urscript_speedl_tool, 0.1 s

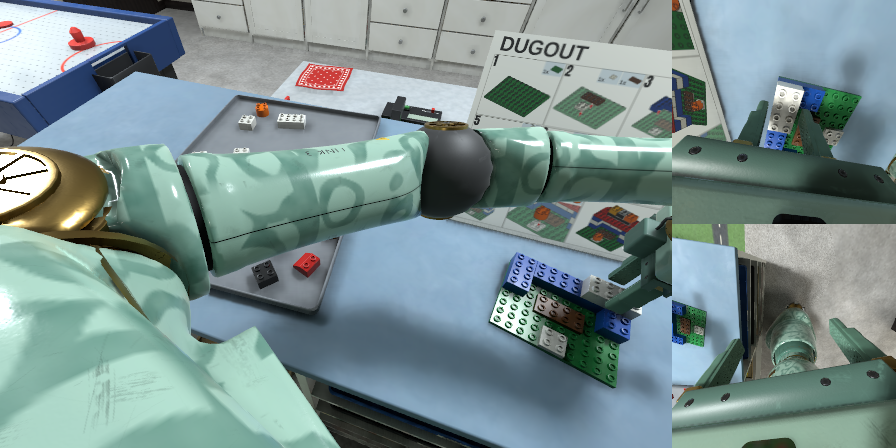R 360 149 -194, 0 100 0, 2 0 -100, 110. L 390 389 197, 1 100 0, -54 1 -84, 40. Base. Head 50 51. Camera 445, 0 78 63, 100 0 0

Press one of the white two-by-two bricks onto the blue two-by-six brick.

speedl(in_tool([0.000, 0.000, 0.000, 0.00, 0.00, 0.00]), a=5) # right
rq_move(0) # right
speedl(in_tool([-0.061, 0.008, -0.046, 0.00, 0.00, -0.04]), a=5) # left
rq_move(161) # left
set_base([0.000, 0.000, 0.00])
set_head([0.00, 0.00])
